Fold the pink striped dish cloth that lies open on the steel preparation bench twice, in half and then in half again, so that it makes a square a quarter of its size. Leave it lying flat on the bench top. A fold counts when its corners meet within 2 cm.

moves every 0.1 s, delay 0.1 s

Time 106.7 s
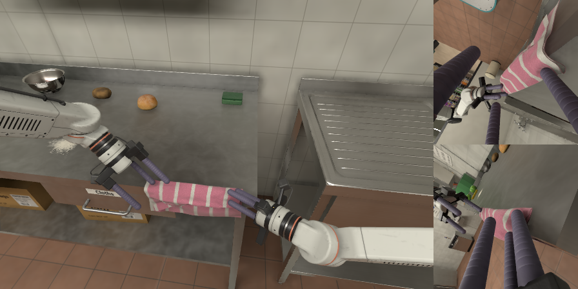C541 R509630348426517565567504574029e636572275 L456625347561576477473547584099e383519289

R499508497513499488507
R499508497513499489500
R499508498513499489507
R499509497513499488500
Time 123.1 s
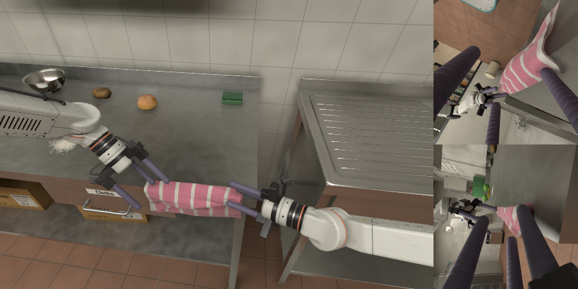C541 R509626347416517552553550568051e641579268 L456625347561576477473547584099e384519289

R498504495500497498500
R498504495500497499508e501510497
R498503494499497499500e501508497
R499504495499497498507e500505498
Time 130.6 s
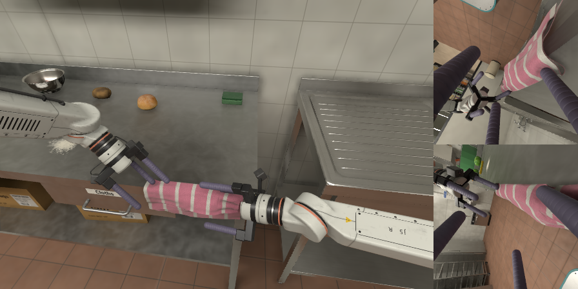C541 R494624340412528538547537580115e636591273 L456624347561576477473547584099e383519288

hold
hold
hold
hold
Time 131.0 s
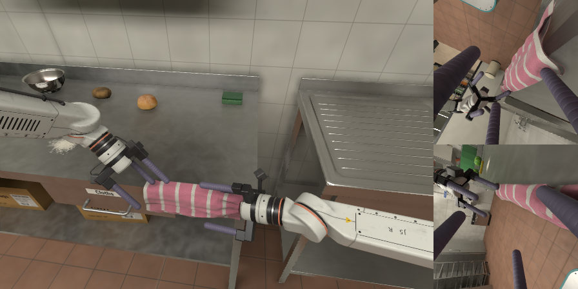C541 R494624340412528538547537580115e636591273 L456624347561576477473547584099e383519288

hold
hold
hold
hold
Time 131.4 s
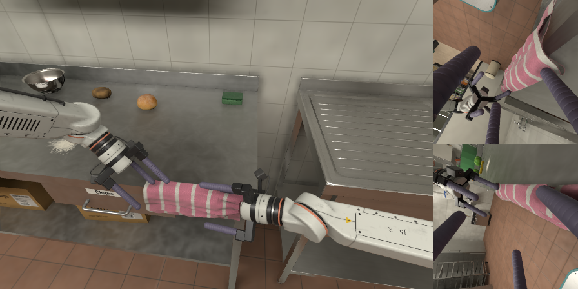C541 R494624340412528538547537580115e636591273 L456624347561576477473547584099e383519288

hold
hold
hold
R501507497504497497496
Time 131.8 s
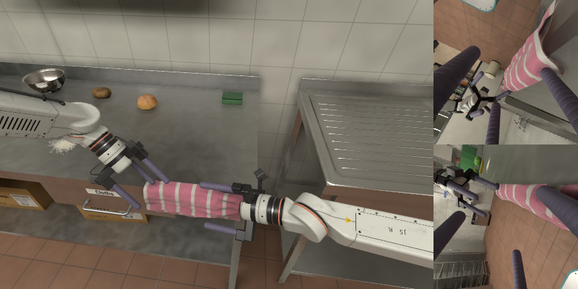C541 R494624340412528538547537580115e636591273 L456624347561576477473547584099e383519288

R502511496511495495495
R502512496513494494500
R503512496513494494500
R502512496513494494500
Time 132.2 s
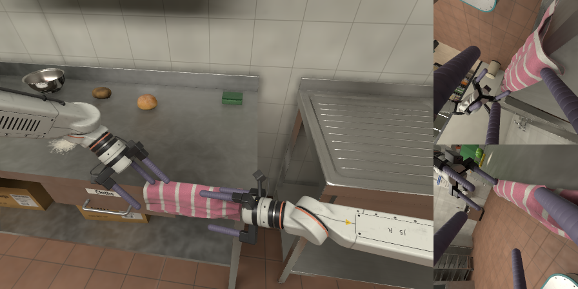C541 R495628339411528536542515590110e637587273 L456624347561576477473547584099e383519288

R502512496513494493500
R503512497512494494500
R503512498512494494500
R504512498513494494500
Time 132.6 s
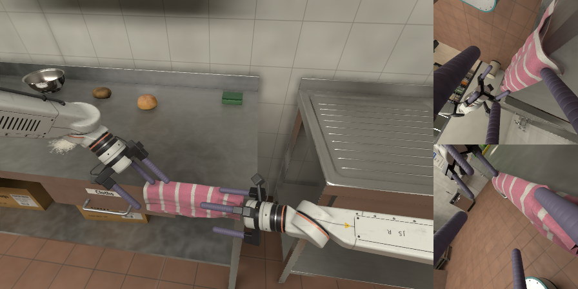C541 R496632338410528534533491594110e636584275 L456624347561576477473547584099e383519289

R504512499513493494500
R504512500513493494500
R505512500513493494503
R505512500513493495500
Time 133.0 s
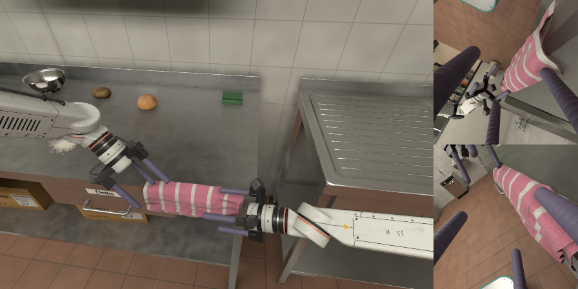C541 R498636338409528531521466592110e636580276 L456624347561576477473547584099e383519289

R505511500512493495500
R505511501513493495500
R505511503513493495500
R505510503513493495500
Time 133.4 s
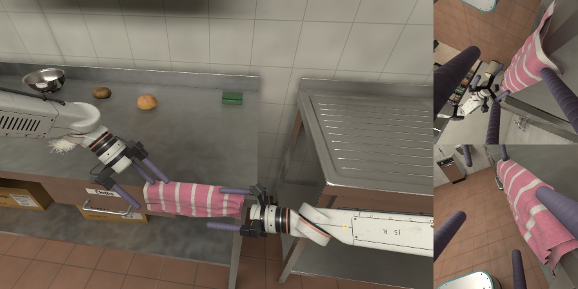C541 R499639339408528528509445583113e635579277 L456624347561576477473547584099e383519288

R505510503513493495496
R505509504513493495500
R504507506512494495484
R503505506508496496500
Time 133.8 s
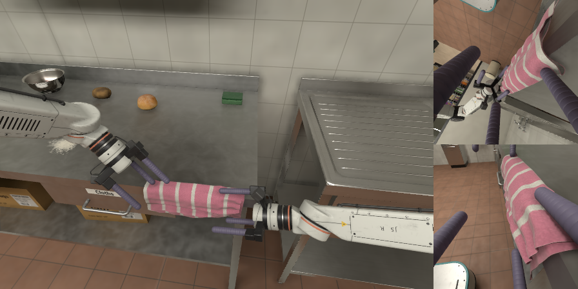C541 R501641341407528525497428569099e634578279 L456624347561576477473547584099e383519288

R502504504502498498486
R501501504498500499500
R500501502494501499490
R499499502491502500490
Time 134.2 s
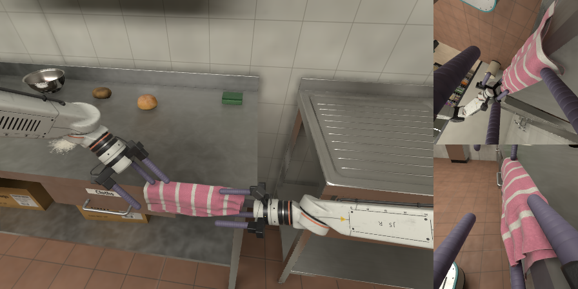C541 R501639343407527524496426567079e633577280 L456624347561576477473547584099e383519289

R499499503489503500490
R499497504487503501490
R499497504486503501490
R499496505486504501490
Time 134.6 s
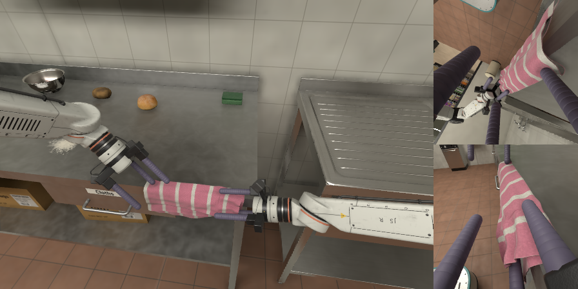C541 R501637344407527526503437578060e633574281 L456624347561576477473547584099e383519289

R499497504485504502490
R499496503484504503490
R499498502483504503490
R498498501482505503500
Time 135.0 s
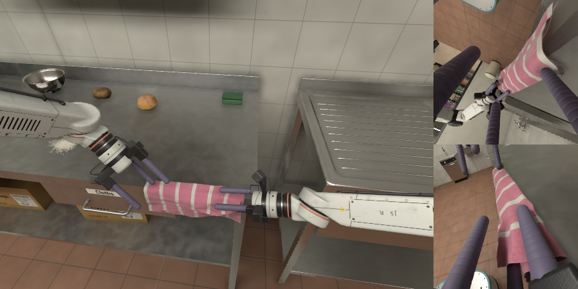C541 R500634346408528526512455589041e631569282 L456624347561576477473547584099e383519289

R498500498482505504497
R498500498482505504500
R498500497482506503504
R498500497482506503500
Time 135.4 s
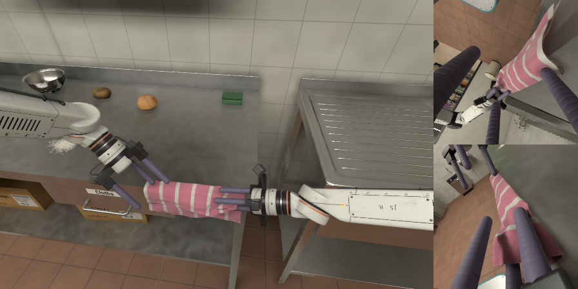C541 R499632346408528527521480596039e631566282 L456624347561576477473547584099e383519288

R498500497483506504513
R498500495483506504500
R498499496482506504512
R497498495482506504500
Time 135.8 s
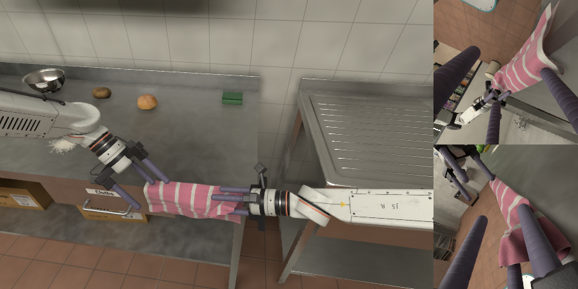C541 R498630344408528528530504595064e630565282 L456624347561576477473547584099e383519289

R497498495484507504513
R496499493487506503500
R498500494490505502512
R497500493492503502500
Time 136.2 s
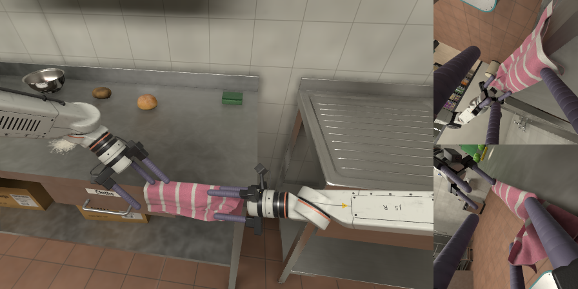C541 R497628342409528531537521590089e632567280 L456624347561576477473547584099e383519289

R497501494493503501513
R496501493494502501500
R497501493495503501513
R496501493495503501500
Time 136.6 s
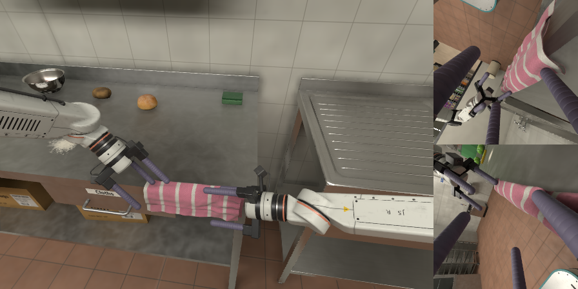C541 R495626340410528532540527588114e634573278 L456624347561576477473547584099e383519289

R497502494495502500500
R498502495496501500500
hold
hold
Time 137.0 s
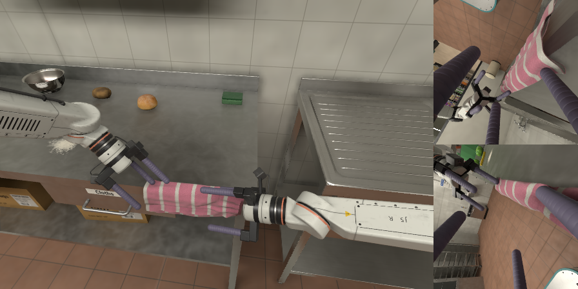C541 R494626339410529534541529586114e635576277 L456624347561576477473547584099e383519288

hold
hold
hold
hold
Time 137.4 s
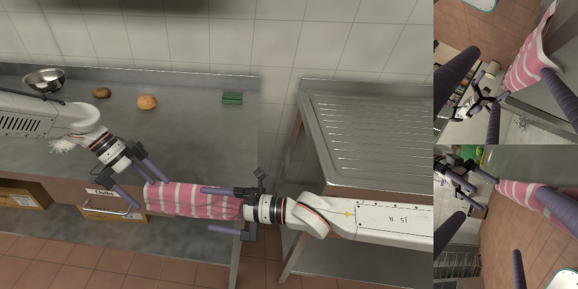C541 R494626339410529533541529586114e635576277 L456624347561576477473547584099e383519288

hold
hold
hold
hold
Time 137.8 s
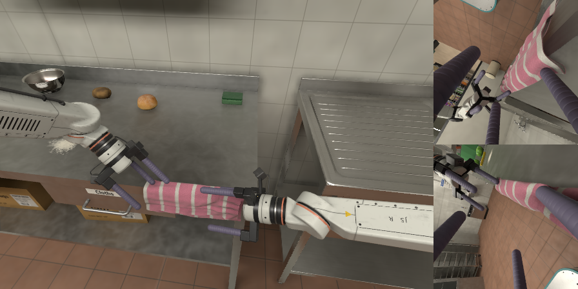C541 R494626339410529533541529586114e635576277 L456624347561576477473547584099e383519288

hold
hold
hold
hold
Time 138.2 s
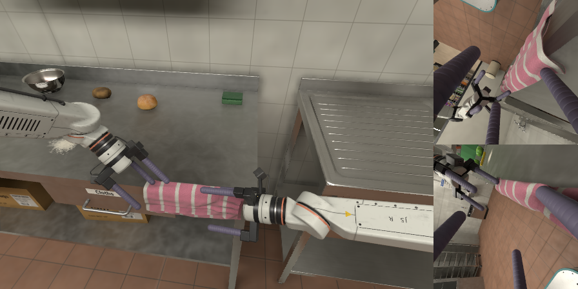C541 R494626339410529533541529586114e635576277 L456624347561576477473547584099e383519288

hold
hold
R499501506493501500500 L501503504
R500499514489503501500 L502503510
R500499520487504501500 L502503514
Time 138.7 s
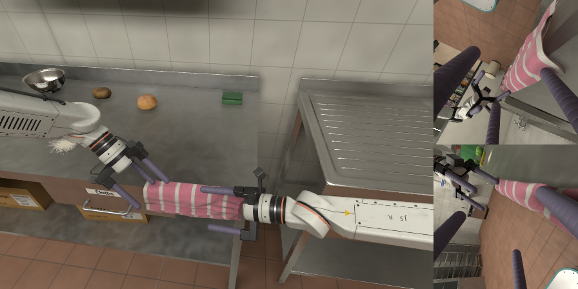C541 R494625341410530533542533584114e633570280 L456624348561576477473547584099e384520291

R501499520486503500500 L502503515
R501499521486504500500 L502503516
R501499522486504500500 L502503516
R502499522487504500500 L503503516
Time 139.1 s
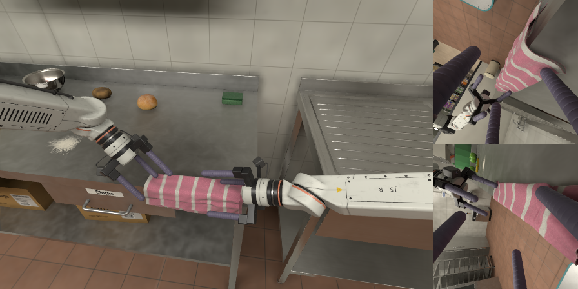C541 R495623350412534532546547575113e623551287 L457624355561575477473548584099e387521296

R502500523487504499500 L504503517
R502501524488503497500 L504503519
R502502526490502496500 L503503521
R502503527492502495500 L503503523
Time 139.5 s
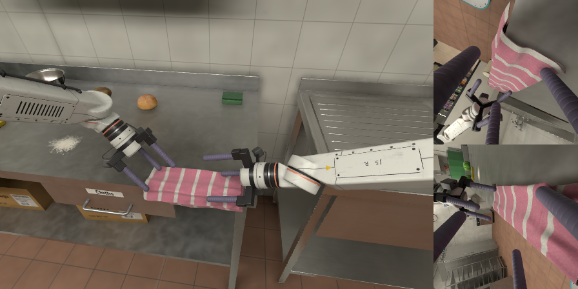C541 R495621360414541530550557565113e609535292 L458624364561575476473548584099e391524302

R502504528492501494500 L504503524
R502504528493501493500 L505503525
R502504528493501493500 L505503526
R503504528493501493500 L504503525
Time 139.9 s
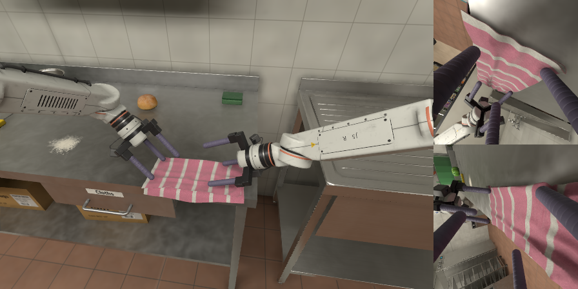C541 R496621373418551527556558560113e591525295 L460624375561575476473548584099e396529309

R503504527493501493500 L504503524
R502504524494501494500 L504503522
R502503520495500496500 L504503518
R502503511497500498500 L503503509
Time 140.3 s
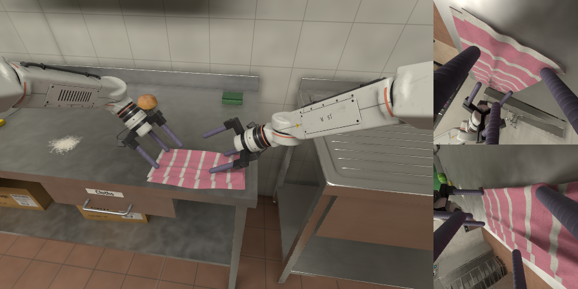C541 R496622384423560523561557555113e577523299 L461624385561575476474548584099e402533315

hold
hold
R501494499500498499500 L501494499499499501500
R502487499501494497495 L501486499499498502496
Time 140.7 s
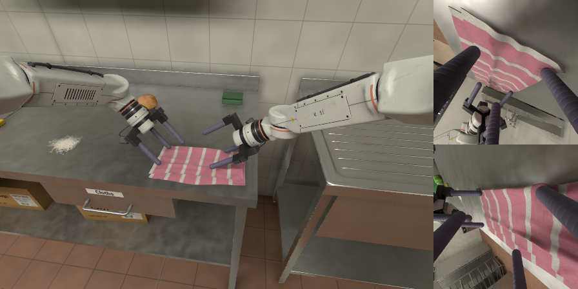C541 R496622386424561522562557554114e575523298 L462624387561576477473548584100e402533314

R503485499504487494500 L501484499500497505500
R505489498507481492488 L501489499501496508492e514483497
R506495499509478491500 L503494501502495509500e517484498
R506500500509477490494 L503498502502494509497e516487499
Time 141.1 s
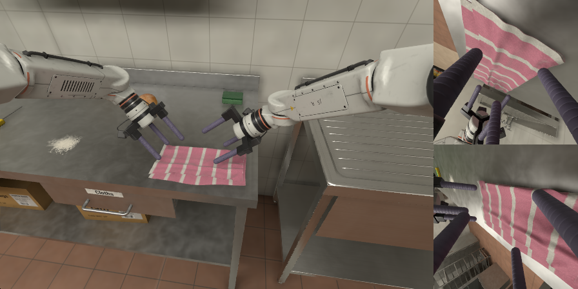C541 R498617385427568511553546572102e570522299 L462619387556581480465544582092e406525311

R505502501509478490500 L502500502501494509500
R505501501509478490495 L501499502501494508497
R505501499509477490500 L501499501502495508500
R506501499509477490496 L502500501502495509497
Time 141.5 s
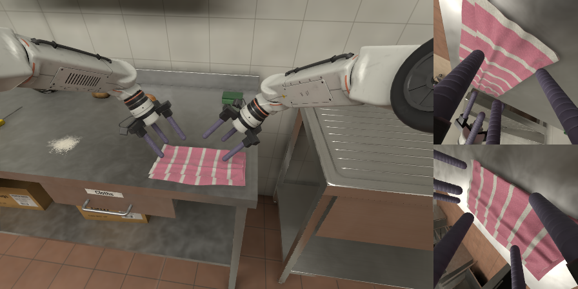C541 R500618386437578497530528591091e563526302 L462619388546588487452537579086e412519309

R506502500509478490500 L503500502502494509500
R506503500509478490496 L503500502502494509500
R505502500509478490500 L502501501502495509500
R505502500509478490500 L501501502502495509497
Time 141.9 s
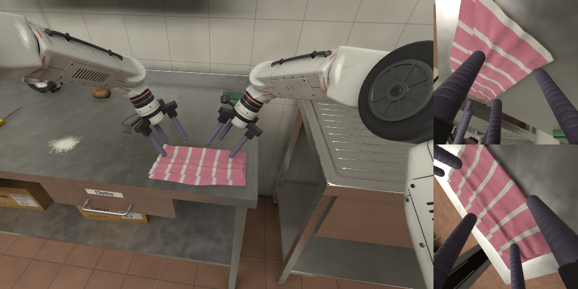C541 R502619387453587489499512599083e556529304 L463620389535593493441528575083e421514308

R506503500509478490500 L502502502501494509500
R506503500509478490496 L502502501501494509500
R506504500509477490500 L503502502502495509500
R506504500509477490500 L502502502502495509500
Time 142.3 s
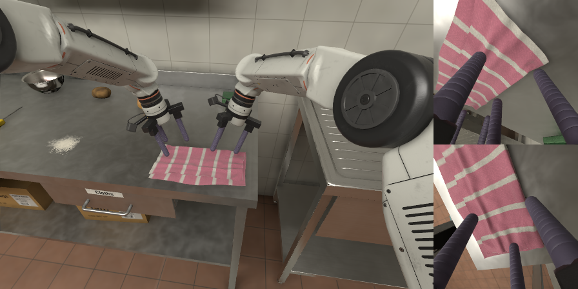C541 R504621387471595488466502594079e549531304 L464621391523597497431518570080e432511307

R505504500509478490500 L502503502502494509500
R506504500509478490500 L502503502502494508497
R506505500509478490500e493498497 L502503502501495508500
R506505500509479491500e499497498 L502503502501495508497
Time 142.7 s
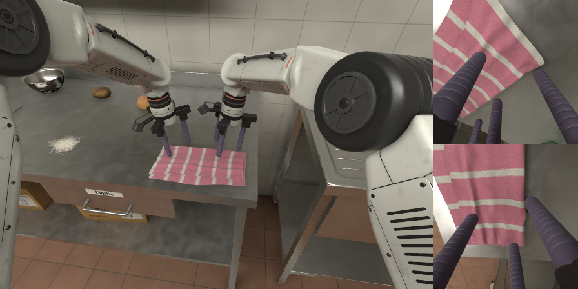C541 R506623388490599494435498576079e544529302 L464623392510599501424507564080e442510307

R505504500507483493500e503499500 L502503501502496507500
R504502499505488495500e501500500 L502502500501497505500
R502500499503494497500e499502500 L502500499501498503500
hold
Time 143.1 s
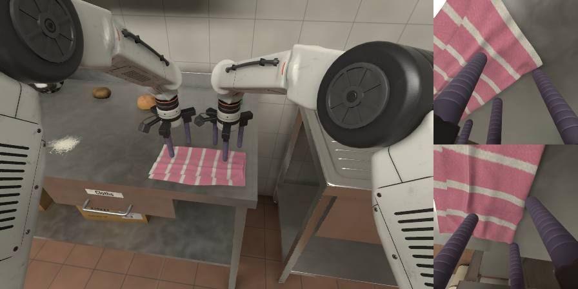C541 R508625388500600502419498559079e544527301 L465625393501600503420499560077e449511306

L500499499
hold
hold
hold
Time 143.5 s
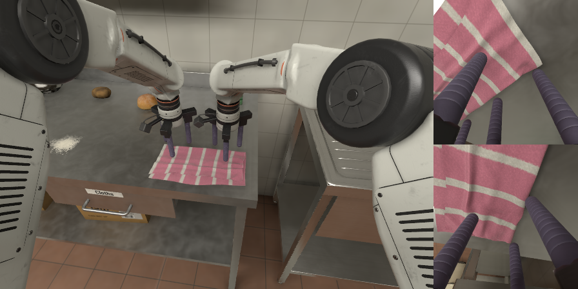C541 R508625388500600503419499559079e544527301 L465625393500600503420498560077e450511306

R501503498 L500503498499501500500
R501507498 L500507498499502500500
R501510498 L500509499500503500500
R500510498 L500509499500503500500
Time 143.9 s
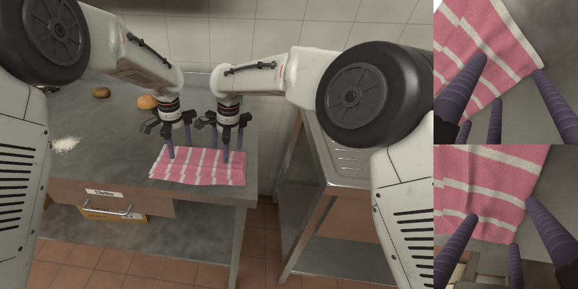C541 R508628388500600503419499559079e544528301 L465627393500600502422499562077e449512308

R500509498499500500500 L500509498
R501507498 L500507499500501500500
R501504498 L501504499
R501500498500501500497 L501500498
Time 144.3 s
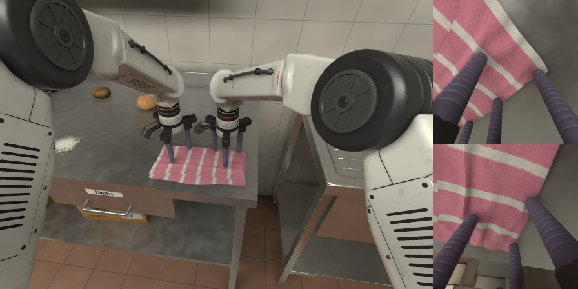C541 R508631388500600502419499559079e544529302 L464631393501600502423499563077e449514309

R501500496 L501498496
R501499494 L501498494
R501499492 L501499493
R501499491 L501499492
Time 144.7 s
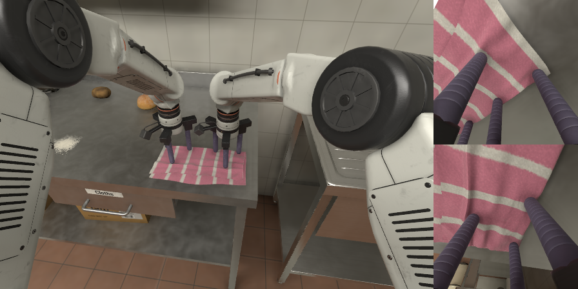C541 R508631386500600502420499560076e544528301 L464631391500600502423499563077e449512308

R501499491 L502499491
R502498491 L502498490
R502499491 L501498491
R501499491 L501499492
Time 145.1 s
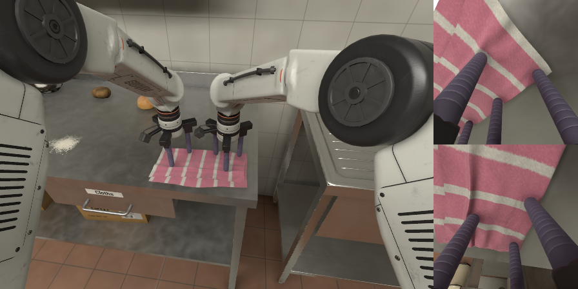C541 R508631383500600502420499560076e544525300 L465631388501600502423499563077e449510306

hold
hold
hold
hold
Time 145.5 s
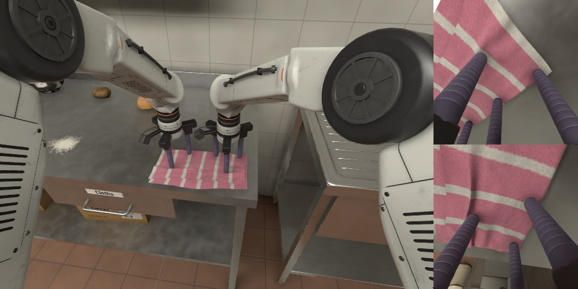C541 R508631382500600502420499560076e544524299 L465631387500600502423499564077e449510306

hold
L501498498
R501499498497500501500 L501499498496501501500
R501500499491500501500 L501500499491501502500
R501501501488500501500 L500501501488500502500
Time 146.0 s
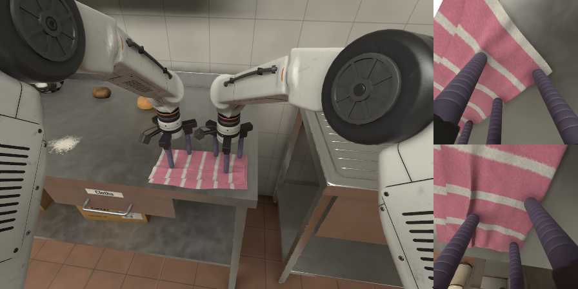C541 R508631382500600498420501560076e545528302 L465631387500600498423501564077e449513309

R501501503489500502500 L500501504488499502500
R500501504492500501500 L500500507492500502500
R500502506496500500500 L500501510
R500502508 L500502512499500500500
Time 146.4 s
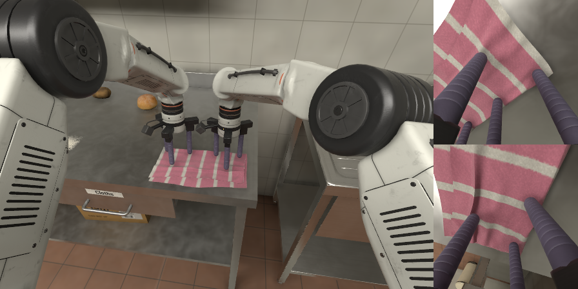C541 R508631384498599484420508559076e544538307 L465631389497599484423508563077e450521315

R500503509 L499502512
R500498507502499500500 L499498509502500499500
R501491502507498500500 L499490504507502498500
R502487496510493502507 L498486497509507495506
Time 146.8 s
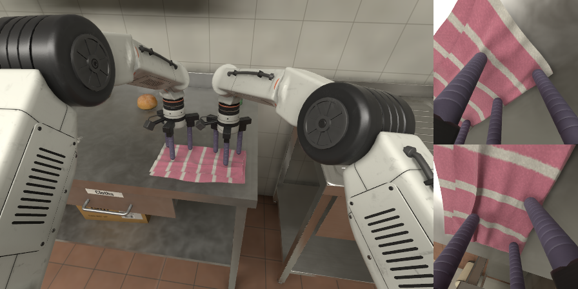C541 R508631387498599486419507558076e544537306 L465630394498599485424508564077e449521314

R504487490510485506500 L496487490508515492500
R505492488509480509511e531476491 L495493488507520490509
R505496489508478509500e535484494 L495497489505522489500
R504501491506479508503 L495500491504521490504
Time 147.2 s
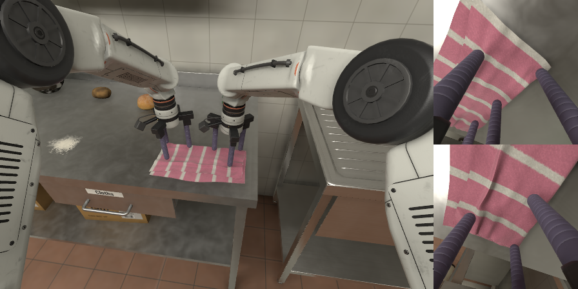C541 R509627384490600499408491537087e556525301 L463626391509600496442508581087e435513310

R503506492505482508500 L495505491504518492500
R503510493504488506500 L496509493503513494500
R503512495 L498512496
R501510498500499501500 L500510498
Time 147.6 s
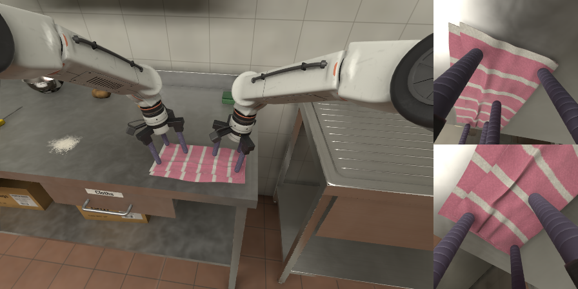C541 R510630381481598503403480514090e564524300 L460630388519598498464509593091e424515309

L501504499
R500505499500500500507 L502504499499500500506
R499504498 L502504497
R499504496500500500511 L502503496500499500512
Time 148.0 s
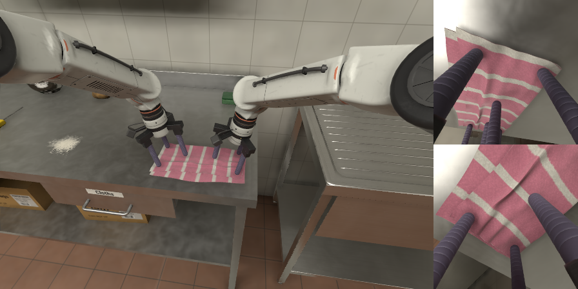C541 R510631382481598503403480513096e564525302 L460631388519598497464510593092e425515310

R499504495 L502503495
R498504495500500500507 L502504494500500499507
R498504495 L502503494
R498504495500501501507 L501504495499500500507
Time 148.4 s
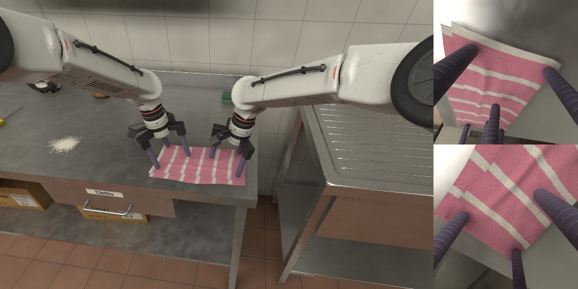C541 R509630380481598503403481513108e563524301 L461630387519598498464509593108e425514309

R498504496 L502503495
R499504497 L502504496500499499500
hold
hold
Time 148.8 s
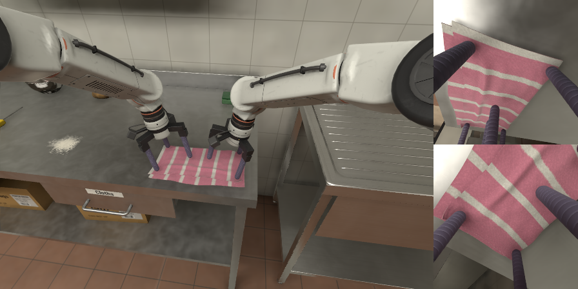C541 R509630379481598503403481514114e563523301 L461630386518598498464509593115e425513309

L501504498
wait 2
R500500497507501499493 L500494498502500499490
R501497497513502499480 L501485496504500499490e499489490
R503497495513504499500 L505483490506499498490e501484485
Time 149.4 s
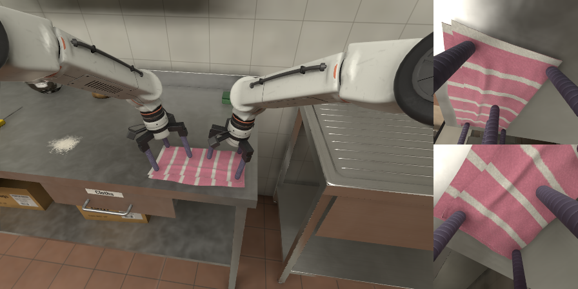C541 R509629379482598509403481513114e562518296 L461629385519598499464508593112e425510305

R506500494509508499468 L511487484507499499480e501484483
R508501495505511499500 L513495480506500499500e502486485
R508501495502512500496 L513501480506500499477e504488488
R508503495499512501500 L509506484507500499500e503492490
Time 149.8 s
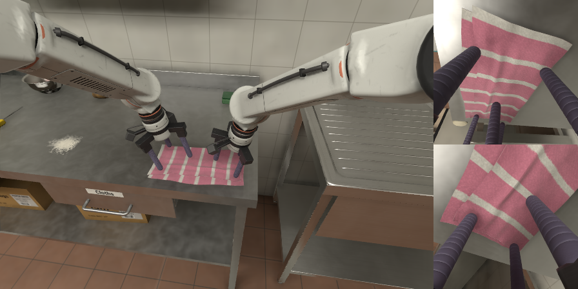C541 R511629377486597521405481523078e558511291 L466625379521597509464499593082e426503298

R507504494498510501500 L505508489508500499500e501495493
R504504496498506501500 L503508494505500500500
L501507498
L501505499500500500500
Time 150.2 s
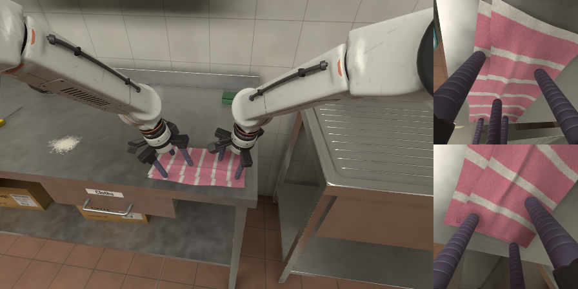C541 R513629376487597520408481535078e557511291 L468628375521596517464491593082e426501296

R501503498500500500500
hold
hold
R502505498497502502493
R503506497494504503500
